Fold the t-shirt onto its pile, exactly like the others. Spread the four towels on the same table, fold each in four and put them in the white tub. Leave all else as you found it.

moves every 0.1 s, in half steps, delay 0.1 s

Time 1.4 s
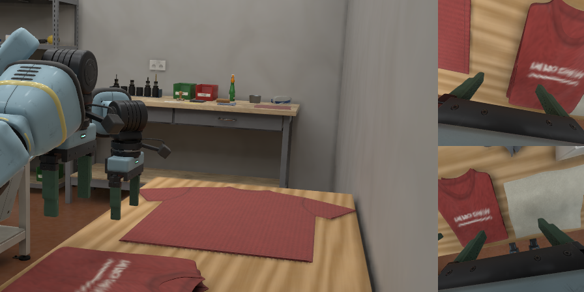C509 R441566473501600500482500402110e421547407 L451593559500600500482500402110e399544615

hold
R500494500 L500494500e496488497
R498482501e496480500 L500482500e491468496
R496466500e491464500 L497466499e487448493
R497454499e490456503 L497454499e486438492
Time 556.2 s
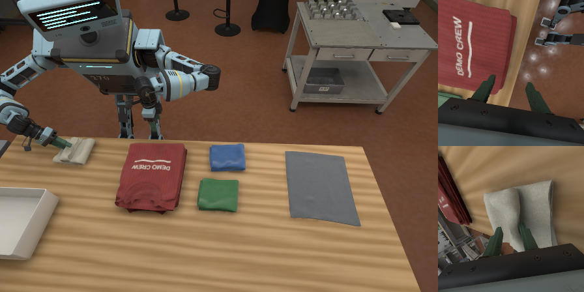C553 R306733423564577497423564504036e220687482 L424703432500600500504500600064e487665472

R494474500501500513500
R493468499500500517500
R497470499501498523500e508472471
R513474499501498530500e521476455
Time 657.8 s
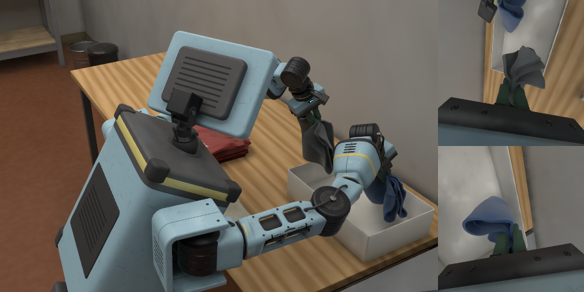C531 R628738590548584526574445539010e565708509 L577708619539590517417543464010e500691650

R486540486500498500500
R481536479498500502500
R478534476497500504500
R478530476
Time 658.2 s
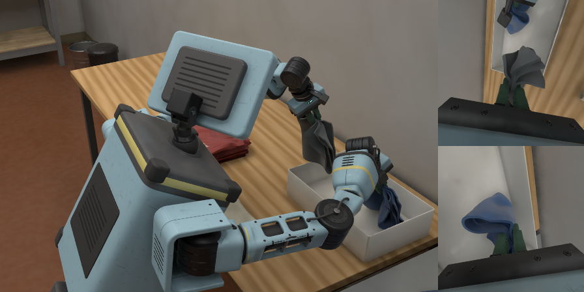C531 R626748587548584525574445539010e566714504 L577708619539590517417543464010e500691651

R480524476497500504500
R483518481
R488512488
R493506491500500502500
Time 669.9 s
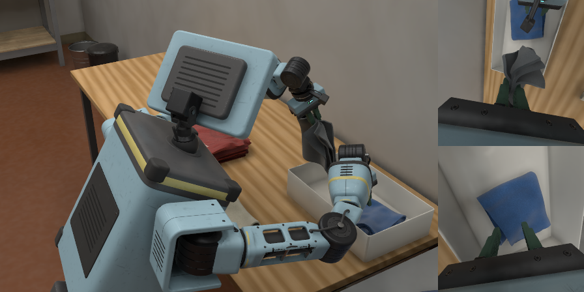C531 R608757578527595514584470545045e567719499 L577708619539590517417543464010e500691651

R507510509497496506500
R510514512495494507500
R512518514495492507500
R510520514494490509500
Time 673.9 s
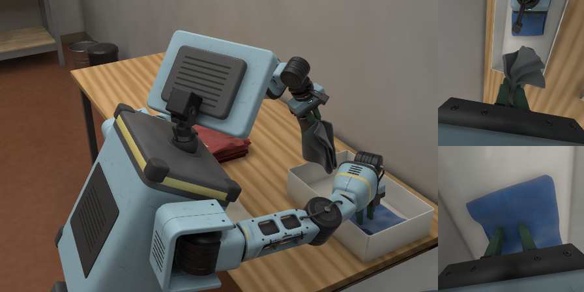C531 R613770579510599507587488548032e561719514 L577708619539590517417543464010e500691651

R517502484500506498500
R510502489500504500500
R507502493
hold
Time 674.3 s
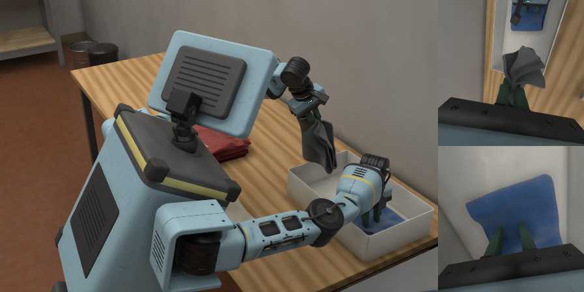C531 R617770576510599506589488544032e562718513 L577708619539590517417543464010e500691651

hold
hold
R500486500500500498500
R500472500501498496500
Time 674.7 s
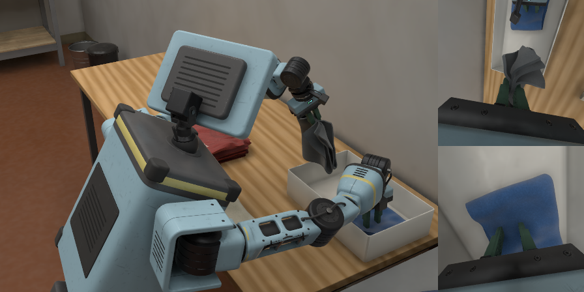C531 R617769575510599506589488543032e562718513 L577708619539590517417543464010e500691651

R498458498501498494500
R494448497501498494500
R493438493501498492500
R490436488503498492500
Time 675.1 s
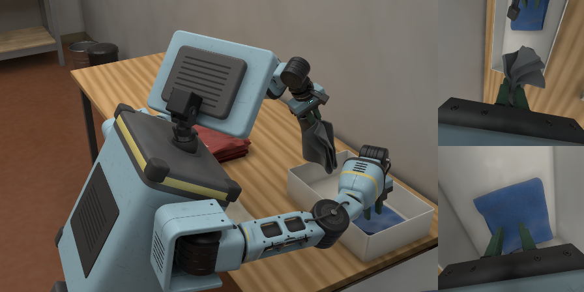C531 R616759575515599507588483545032e564716509 L577708619539590517417543464010e500691651

R487438482503498494500
R485438477503498494500
R484442475503498494500
R482446473503498494500
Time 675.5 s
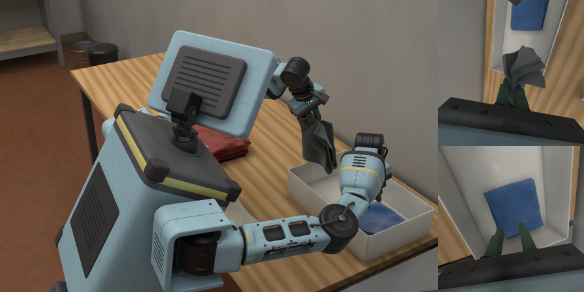C531 R613745570520597510586477545032e568713500 L577708619539590517417543464010e500691651

R481450469503500496500e511484457
R481454465503500496500
R482458459503500496500
R481460454503500496500
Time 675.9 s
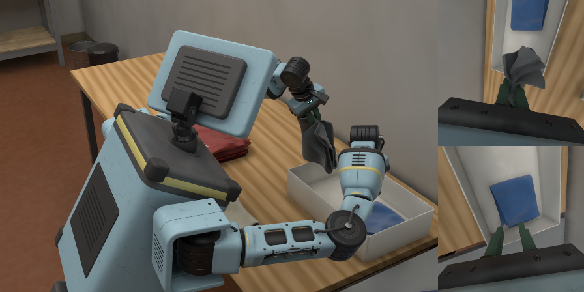C531 R609734563524596512585473545032e570710490 L577708619539590517417543464010e499691651

R483464453503500496500e507478444
R485470455501500496500e505474446
R488478462500500498500e502474452
R490488472e500476462
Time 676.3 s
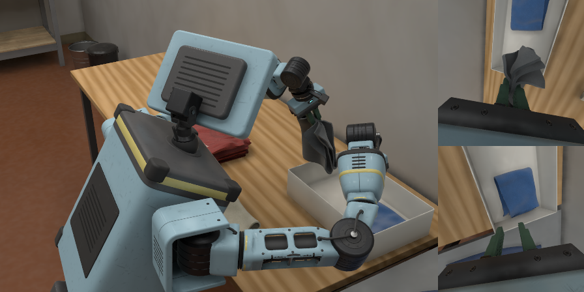C531 R605727553528595514584469545032e571707479 L577708619539590517417543464010e499691651

R496494485500500500500e499488480
Re499494492
hold
hold
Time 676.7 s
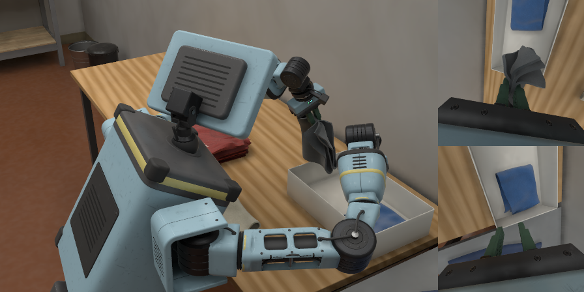C531 R604726550528595514584469545032e571703473 L577708619539590517417543464010e499691651

hold
hold
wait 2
L510502502500500500500
L522504504500498498500
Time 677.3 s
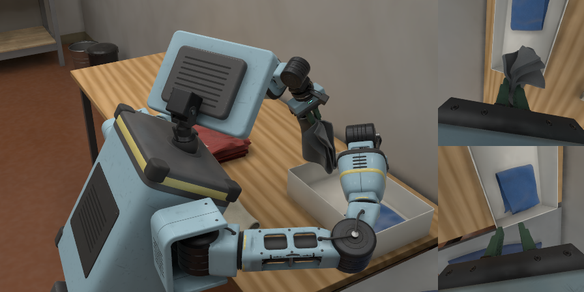C531 R604726550528595514584469545032e571703473 L578708619539590517417543464010e500691651

R500500500 L532508505502498498500
L538510504503498496500
L540512504503496496500
L542514505501496496500
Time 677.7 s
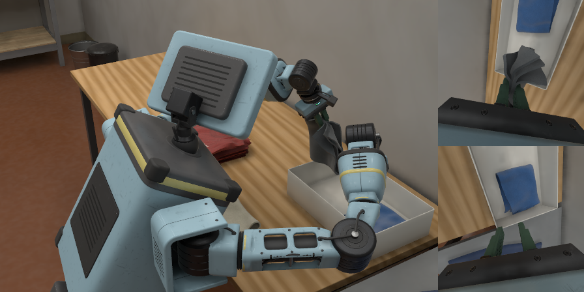C531 R604726550528595514584469545032e571703473 L585710620540589519419545462010e502692648

L542516505501496494500
L541518507503496494500
L539518506503496494500
L538518506503496494500
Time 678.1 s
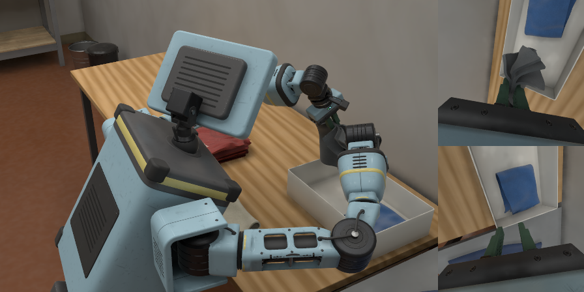C531 R604726550528595514584469545032e571703473 L594714621543588522422548460010e506693643

L538522506503498494500
L539524506
L538528506501500496500
L536530504503500494500
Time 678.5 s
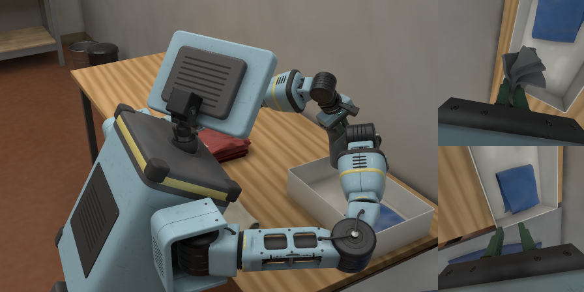C531 R604726550528595514584469545032e571703473 L603719622545586524423550460010e510695638

L534532505
L530532505503500496500
L524536504503500494500
L520540501e503514496
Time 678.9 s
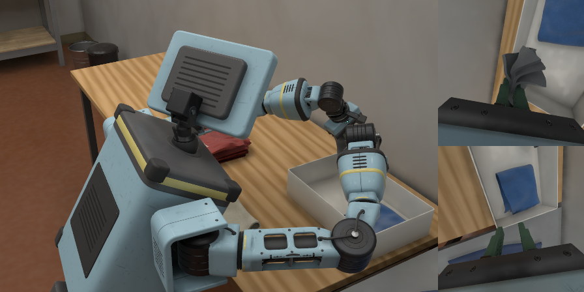C531 R604726550528595514584469545032e571703473 L610726623547585525425553461010e513698634

L516542503501500494500
L512542502501500494500
L506542501503500496500
L498534498503500496500
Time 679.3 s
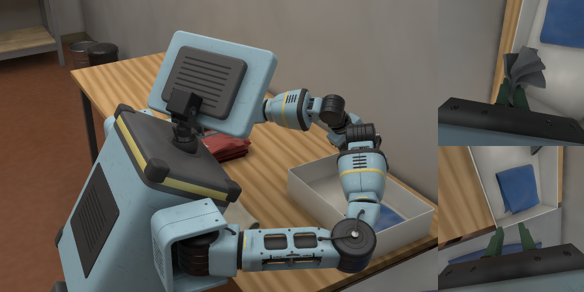C531 R604726550528595514584469545032e571703473 L613736624549583526427556461010e513703634

L482528489
L466522482
L462522482500498498500
L462522482
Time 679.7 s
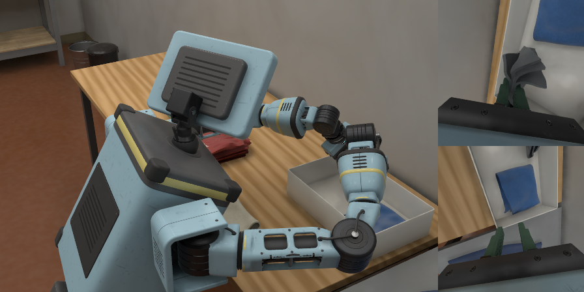C531 R604726550528595514584469545032e571703473 L608742621551582527427557462010e511707638

L464522482500500500500
L464524484
L464524486
L464524486
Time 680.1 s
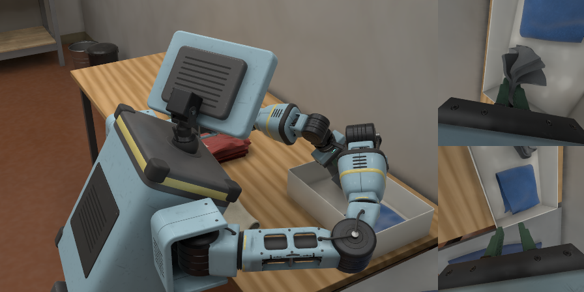C531 R604726550528595514584469545032e571703473 L600747617551582527428557461010e507711643

L464524486e485510516
L464524486500500502500e485506516
L465526488
L467528489499500504500
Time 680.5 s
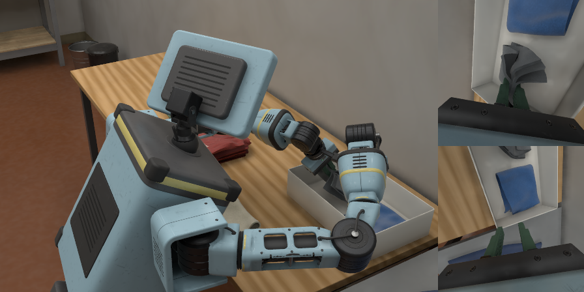C531 R604726550528595514584469545032e571703473 L591752614550582526427557461010e504714647

L469526491497500508500
L472526496494500511500
L478524498492500511500
L484518497494500509500
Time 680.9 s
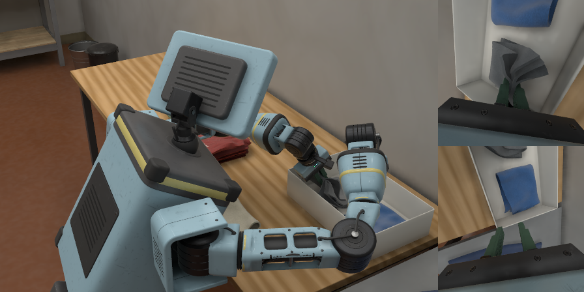C531 R604726550528595514584469545032e571703473 L585758613545586524424551460010e501717649

L492508499497500508500
hold
hold
hold
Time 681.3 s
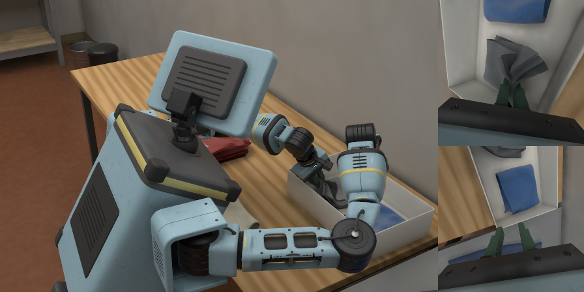C531 R604726550528595514584469545032e571703473 L584760613542588522422547459010e501718649

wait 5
L500502500498500502500
L504504503497500504500
L507506505497498506500
L507508505497498506500
L506508503497500506500
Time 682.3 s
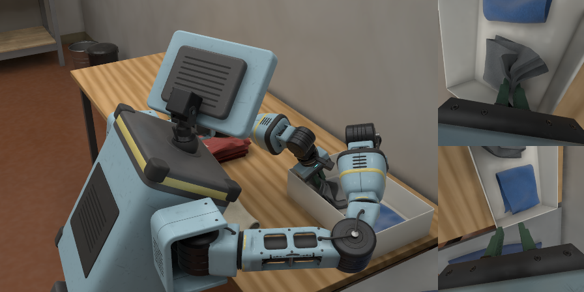C531 R604726550528595514584469545032e571703473 L584761613540589521421545458010e501718649

L506508503495500505500
L506508503495500507500
L505508505497500508500
L505508505497500506500
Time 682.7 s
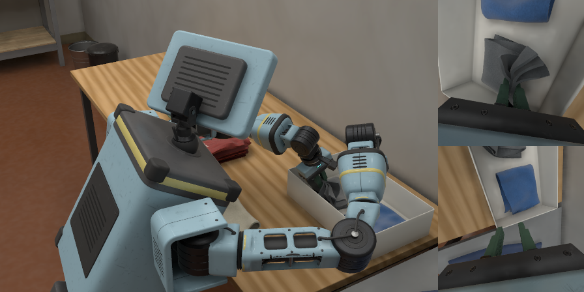C531 R604726550528595514584469545032e571703473 L586762614536591519419540457010e502718648

L506508503497500506500
L506508503497500506500
L506508503497500506500
L505510505
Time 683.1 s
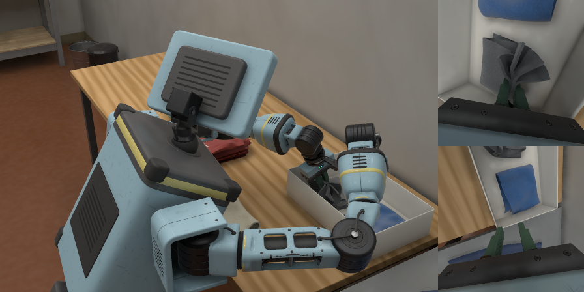C531 R604726550528595514584469545032e571703473 L587764615532593517418536456010e504718646

L505510505497500504500
L503508505497500504500
L504508503499500504500
L504508501499500504500
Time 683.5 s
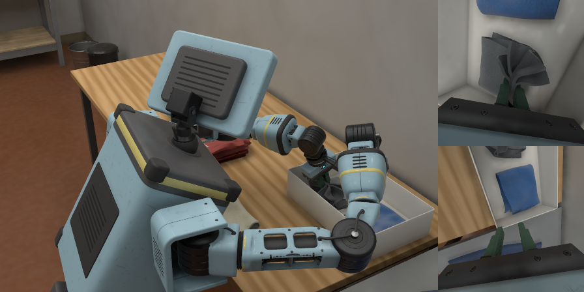C531 R604726550528595514584469545032e571703473 L588766616530594515417534455010e504719645

L502504500
hold
hold
hold
L498498500500500500535
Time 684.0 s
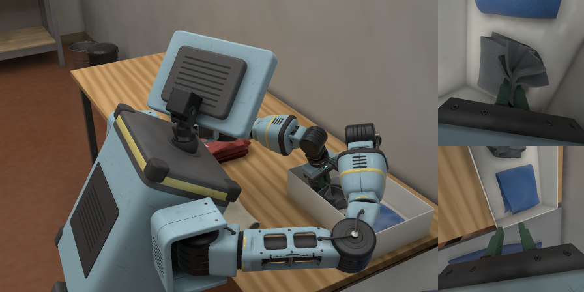C531 R604726550528595514584469545032e571703473 L588767616529595515417532455010e505719644

L496494499500500502500
L492490497497500504500
L491488494
L489488494497500504500
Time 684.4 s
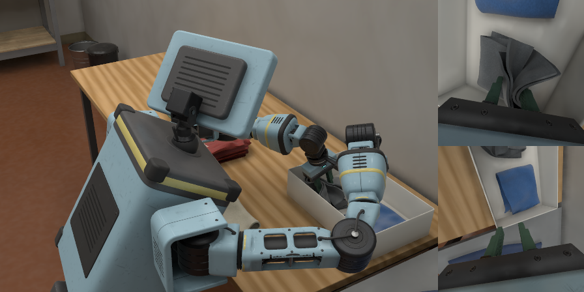C531 R604726550528595514584469545032e571703473 L588766616528595515416531455042e505719645

L485490492497500506500
L484490489497500508500
L485490492497500508500
L487488492497500506500
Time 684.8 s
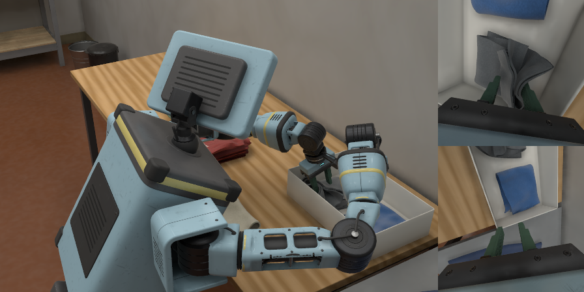C531 R604726550528595514584469545032e571703473 L584763614524596513415527454045e504718645

L487486494497500504500
L489486494497500504500
L491488494497500506500
L492490497
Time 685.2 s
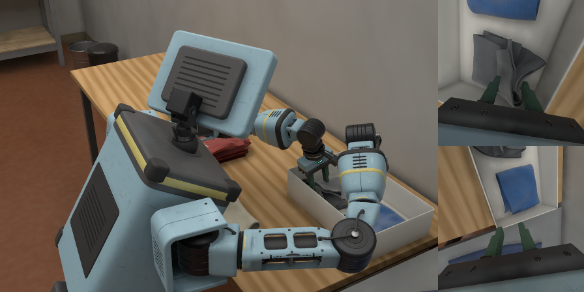C531 R604726550528595514584469545032e571703473 L582760612521597511414523454045e504717646

L496492497
hold
hold
hold
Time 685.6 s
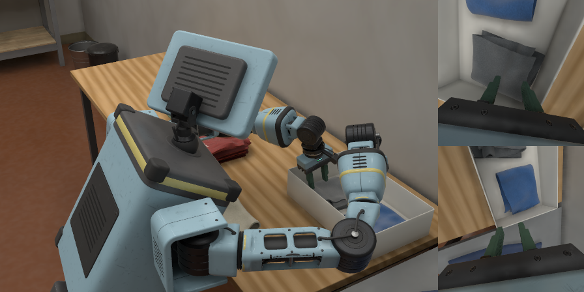C531 R604726550528595514584469545032e571703473 L581758612519598510414521454045e504716646

hold
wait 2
L507502505498500502477
L516504511497500504500e510488491
L524506514499500504500e512490486
